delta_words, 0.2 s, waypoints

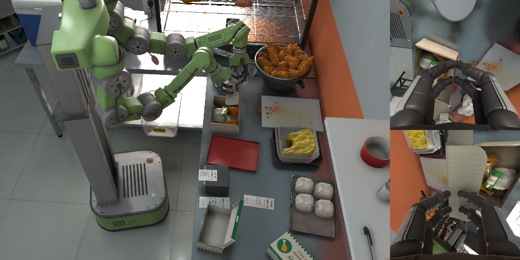R 176 1171 1232, 59 80 12, -81 59 7, 12, tips 18 -15 147, 18 12 145, -18 15 146, -18 -15 147. L 213 1224 1344, 5 97 -22, 97 1 25, 0, tips 18 8 146, 18 -6 146, -18 -9 146, -18 4 146. Base. Camera 1391, 0 77 64, 100 1 0

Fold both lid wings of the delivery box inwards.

R right 3 up 18 near 9 tipleft 3 open 7t500500500i500507503m500500500r500500500 L up 1 tipaway 0t500491496i500511495m500513494r500491496 B500500500
